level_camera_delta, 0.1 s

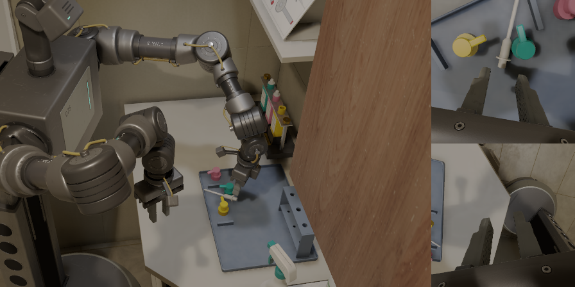R -75 1052 897, 0 100 0, -79 0 -61, 28. L 149 1253 1188, -11 99 5, 41 0 91, 33. Base. Camera 1327, 4 67 74, 100 -6 0

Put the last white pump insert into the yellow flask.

R500500500500500500500 L500518500 B500500500
